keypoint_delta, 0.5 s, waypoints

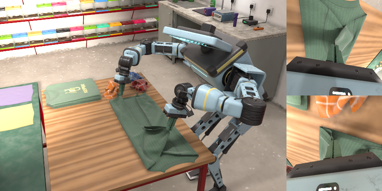R -160 856 1501, -19 95 -24, 67 31 68, 2. L 114 805 1059, -31 94 -12, -88 -33 -33, 3. Base. Camera 1693, -1 50 86, 100 2 0

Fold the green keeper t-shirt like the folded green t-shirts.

R520527521491488475481489470 L549559518470482490475492492 B500500500
